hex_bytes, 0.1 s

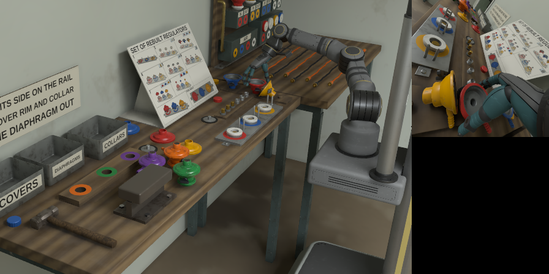R 235 793 2228, 1 100 1, -91 1 -41, 81, tips 13 -11 103, 20 88 105, 6 89 105. Base. Camera 850, 2 42 91, 100 -4 0

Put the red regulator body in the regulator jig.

7FD80380F800800800000800800800800800800800800800800800800
